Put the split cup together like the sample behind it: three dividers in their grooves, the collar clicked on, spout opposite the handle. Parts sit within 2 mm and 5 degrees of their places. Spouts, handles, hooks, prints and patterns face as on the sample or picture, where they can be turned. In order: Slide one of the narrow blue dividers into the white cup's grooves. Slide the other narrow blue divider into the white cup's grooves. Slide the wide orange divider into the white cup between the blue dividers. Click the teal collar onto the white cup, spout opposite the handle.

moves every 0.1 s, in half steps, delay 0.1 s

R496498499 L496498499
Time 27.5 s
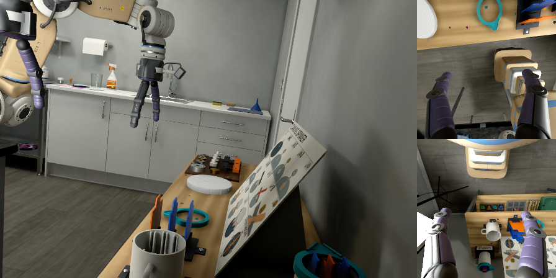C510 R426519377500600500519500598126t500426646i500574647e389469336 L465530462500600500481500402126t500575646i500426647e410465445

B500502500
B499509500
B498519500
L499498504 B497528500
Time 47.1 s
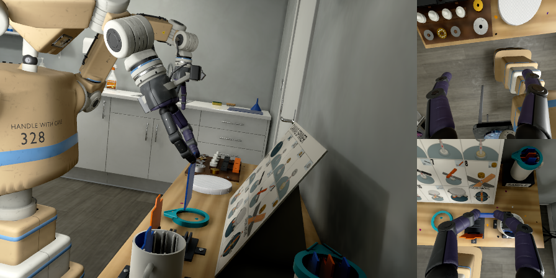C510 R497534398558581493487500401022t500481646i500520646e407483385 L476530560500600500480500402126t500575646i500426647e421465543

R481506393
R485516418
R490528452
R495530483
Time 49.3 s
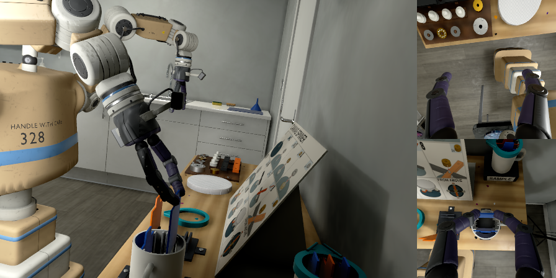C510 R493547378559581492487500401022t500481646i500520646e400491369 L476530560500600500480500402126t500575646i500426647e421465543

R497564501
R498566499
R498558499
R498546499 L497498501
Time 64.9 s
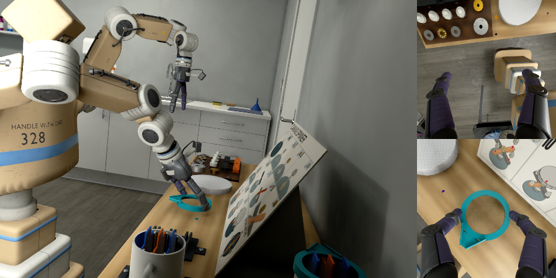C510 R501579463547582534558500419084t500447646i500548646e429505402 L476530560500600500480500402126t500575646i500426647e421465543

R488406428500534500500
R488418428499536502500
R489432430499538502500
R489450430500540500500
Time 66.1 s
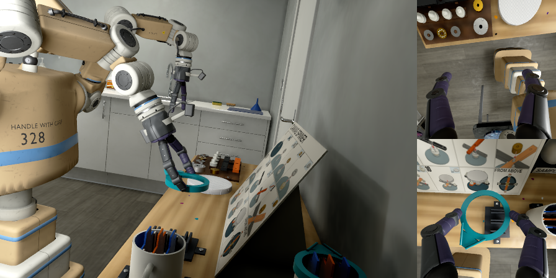C510 R495554423557582491483501401084t500447646i500548646e416487393 L476530560500600500480500402126t500575646i500426647e421465543

R491498442498540499500e500488519
R491498442500540500500e499488521
R490496444500538500500e499488521
R491498442499538502500e503494522
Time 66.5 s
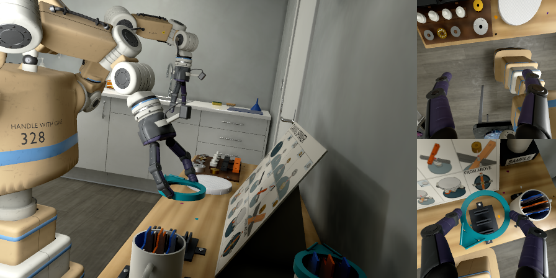C510 R493553410552582475456501410084t500447646i500548646e415485395 L476530560500600500480500402126t500575646i500426647e421465543

R491496442498540499500e507498522
R491498442498540499500e510504520
R489498441498540499500e510502525
R492498440500538500500e513506524
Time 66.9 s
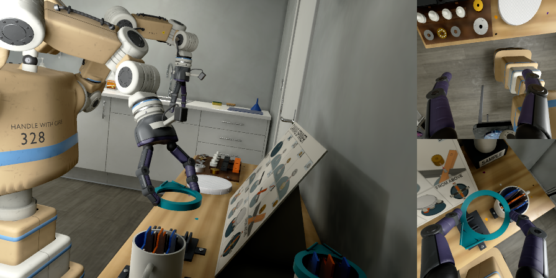C510 R492553398543582462433500425084t500447646i500548646e416484399 L476530560500600500480500402126t500575646i500426647e421465543

R492496440500538500500
R492498440500538500500
R490500444498538499500
R492510457497530501500
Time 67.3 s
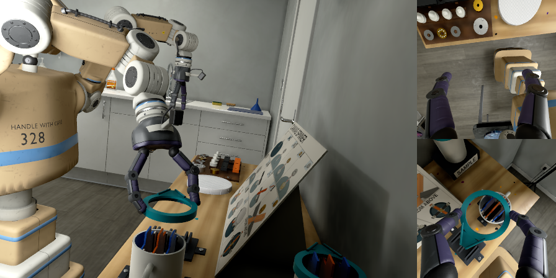C510 R490553385531582452416500446084t500447646i500548646e418486402 L476530560500600500480500402126t500575646i500426647e421465543

R495518473498520499500
R496518488
R496510494500502500500
hold
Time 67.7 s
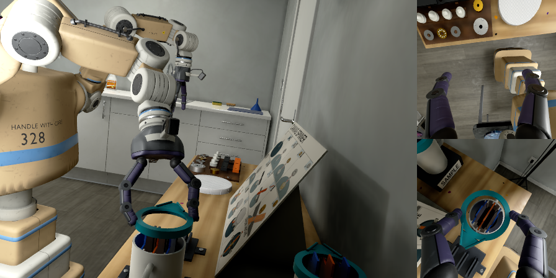C510 R489557379523582447408500460084t500447646i500548646e422490404 L476530560500600500480500402126t500575646i500426647e420465543

hold
R497498501
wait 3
R496508501494498498500
R493520502490498499500
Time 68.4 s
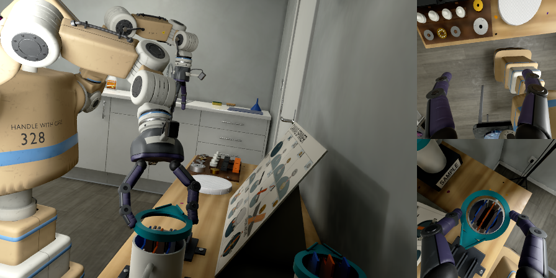C510 R489557379523582447409500460084t500447646i500548646e422490404 L476530560500600500480500402126t500575646i500426647e420465543

R492528504490498499500
R494530504492498499500
R495528502494498498500
R496522501
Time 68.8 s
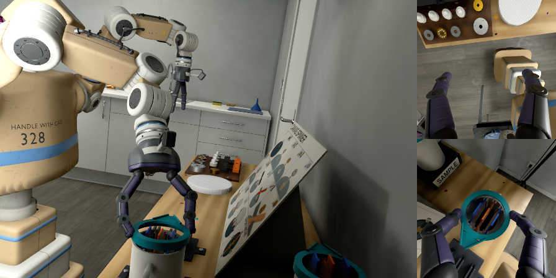C510 R489563379525578442409498458084t500447646i500548646e423492403 L476530560500600500480500402126t500575646i500426647e421465543

R496512499
hold
hold
hold
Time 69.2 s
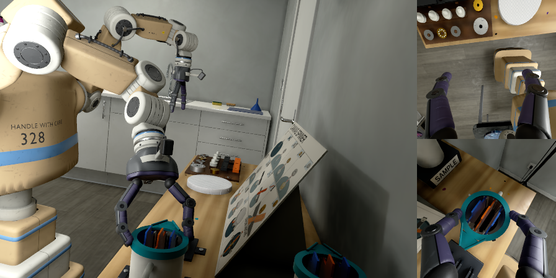C510 R489565379526577442409499458084t500448646i500548646e424493403 L476530560500600500480500402126t500575646i500426647e421465543

R496508499
R496516499
R496520499
R496526499
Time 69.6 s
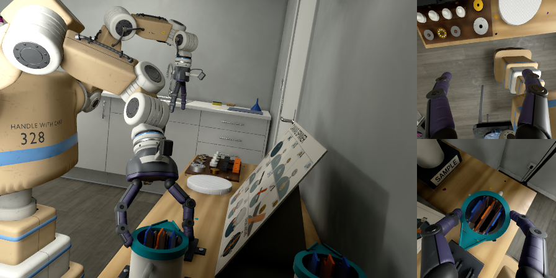C510 R488565379526576441409499458084t500448646i500548646e424493402 L475530560500600500480500402126t500575646i500426647e421465543

hold
R498522499
R496512499
R496500499
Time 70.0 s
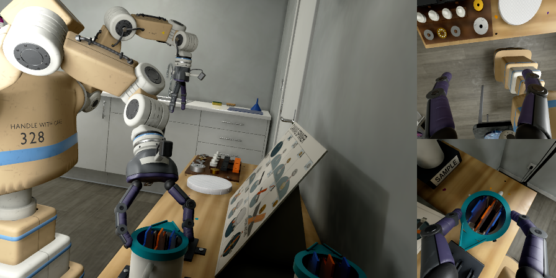C510 R489566379527576441409499458084t500448646i500549646e424494403 L476530560500600500480500402126t500575646i500426647e421465543

R496492499
R496488499
R494488500
hold
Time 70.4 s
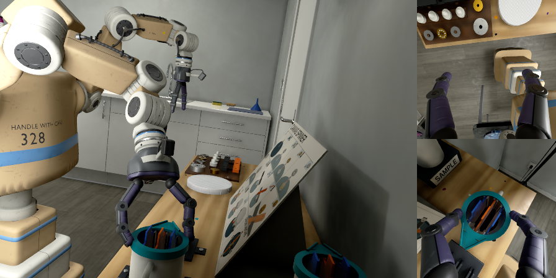C510 R489565379526577442409498458084t500448646i500549646e424493403 L476530560500600500480500402126t500575646i500426647e421465543

hold
hold
R498502499
R498508499
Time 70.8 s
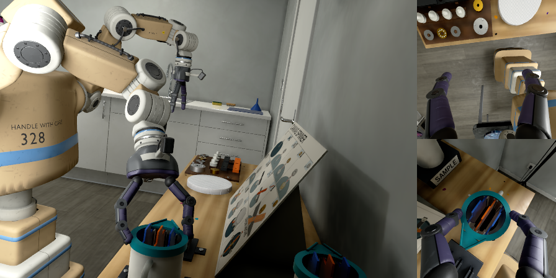C510 R488564379525577442409498458084t500448646i500549646e423493403 L476530560500600500480500402126t500575646i500426647e420465543

hold
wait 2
Rt500543491i500438477
R497498501t500515500i500476498
Rt500499500i500501500
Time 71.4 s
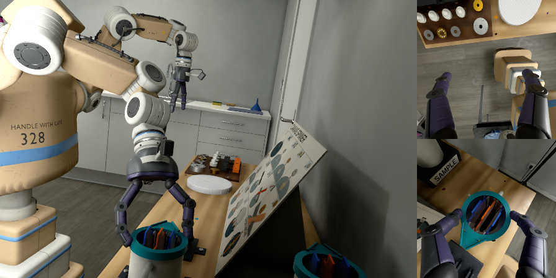C510 R488565379526577442409498458085t500448646i500549646e424493403 L476530560500600500480500402126t500575646i500426647e421465543

R497496501t500497500i500503500
R496494501t500495500i500505500
R496490501t500485499i500516500
R496482499t500485500i500518500
R497470501t500490500i500512500
